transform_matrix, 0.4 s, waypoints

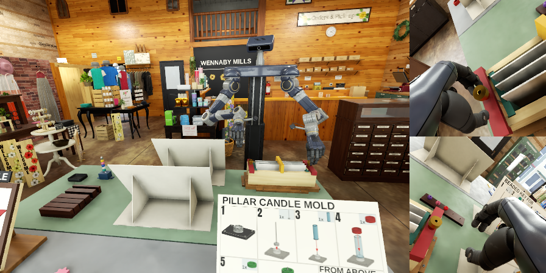R 531 -147 1058, 35 -3 -94, 93 -8 35, 35, tips 14 22 124, 24 72 125, 6 72 125, -10 40 66, -21 39 60. L 567 234 989, 0 -1 -100, -100 -2 0, 36, tips 13 -24 124, 23 -79 126, 6 -72 125, -10 -40 66, -21 -39 59. Base. Camera 1590 -180 1446, -94 -15 -30, -15 99 -3
right matrix: 0.082 0.935 0.346 0.531 0.997 -0.077 -0.028 -0.147 0.001 0.347 -0.938 1.058; gripper: 0.035; thumb: 0.014 0.022 0.124; index: 0.024 0.072 0.125; middle: 0.006 0.072 0.125; ring: -0.010 0.040 0.066; little: -0.021 0.039 0.060
left matrix: 0.025 -1.000 0.005 0.567 -1.000 -0.025 -0.006 0.234 0.006 -0.004 -1.000 0.989; gripper: 0.036; thumb: 0.013 -0.024 0.124; index: 0.023 -0.079 0.126; middle: 0.006 -0.072 0.125; ring: -0.010 -0.040 0.066; little: -0.021 -0.039 0.059
base: 0.000 0.000 0.000

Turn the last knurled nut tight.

right matrix: 0.082 0.935 0.346 0.530 0.997 -0.078 -0.025 -0.151 0.003 0.347 -0.938 1.058; thumb: 0.015 0.022 0.124; middle: 0.007 0.072 0.125
left matrix: 0.015 -1.000 -0.002 0.600 -1.000 -0.015 -0.006 0.210 0.006 0.002 -1.000 0.990; gripper: 0.032; thumb: 0.015 -0.023 0.125; index: 0.024 -0.070 0.125; middle: 0.007 -0.070 0.124; little: -0.021 -0.040 0.058
base: 0.000 -0.001 -0.001
